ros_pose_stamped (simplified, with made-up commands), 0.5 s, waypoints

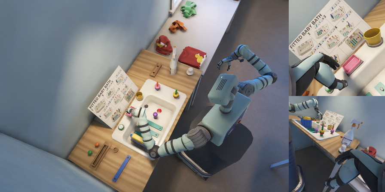R 267 -428 209, -21 38 -90, 87 50 0, 56, tips 13 5 105, 18 73 105, 4 73 106. L 548 356 194, 2 -4 -100, -97 -24 -1, 42, tips 13 -12 104, 18 -66 105, 3 -67 105. Base. Camera -5 644 1597, 37 -29 -88, -72 -69 -8
right_pose: {position: {x: 0.2673, y: -0.4276, z: 0.2093}, orientation: {x: -0.489, y: -0.843, z: -0.113, w: 0.193}}
right_gripper: {position: 0.0559}
right_thumb: {thumb_x: 0.0126, thumb_y: 0.0048, thumb_z: 0.1047}
right_index: {index_x: 0.0180, index_y: 0.0732, index_z: 0.1054}
right_middle: {middle_x: 0.0037, middle_y: 0.0734, middle_z: 0.1055}
left_pose: {position: {x: 0.5484, y: 0.3561, z: 0.1940}, orientation: {x: 0.786, y: -0.617, z: 0.018, w: 0.010}}
left_gripper: {position: 0.0421}
left_thumb: {thumb_x: 0.0125, thumb_y: -0.0116, thumb_z: 0.1045}
left_index: {index_x: 0.0175, index_y: -0.0659, index_z: 0.1052}
left_middle: {middle_x: 0.0033, middle_y: -0.0667, middle_z: 0.1049}
base: {forward: 0.0000, left: 0.0000, turn_left: 0.000}

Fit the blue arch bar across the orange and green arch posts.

right_pose: {position: {x: 0.2671, y: -0.4272, z: 0.2096}, orientation: {x: -0.489, y: -0.843, z: -0.113, w: 0.193}}
right_gripper: {position: 0.0564}
right_thumb: {thumb_x: 0.0126, thumb_y: 0.0047, thumb_z: 0.1042}
right_index: {index_x: 0.0180, index_y: 0.0734, index_z: 0.1054}
left_pose: {position: {x: 0.4460, y: 0.5255, z: 0.1937}, orientation: {x: 0.781, y: -0.622, z: 0.041, w: 0.030}}
left_gripper: {position: 0.0435}
left_thumb: {thumb_x: 0.0126, thumb_y: -0.0112, thumb_z: 0.1044}
left_index: {index_x: 0.0175, index_y: -0.0675, index_z: 0.1051}
left_middle: {middle_x: 0.0033, middle_y: -0.0677, middle_z: 0.1049}
